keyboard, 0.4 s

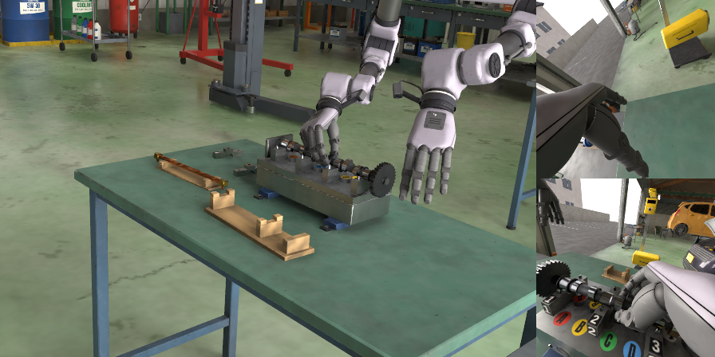R 176 488 1552, 24 86 -46, -71 -17 -69, 15, tips 15 30 124, 22 65 125, 5 55 125, -12 43 56, -28 40 50. L 289 400 1156, 0 100 0, 34 0 94, 96, tips 15 12 123, 26 -105 124, 5 -106 125, -16 -106 122, -40 -102 103. Base. Camera 609, 2 33 94, 100 -6 0

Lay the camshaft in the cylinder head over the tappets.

R> f9 w1 x15 middle 0 1 1
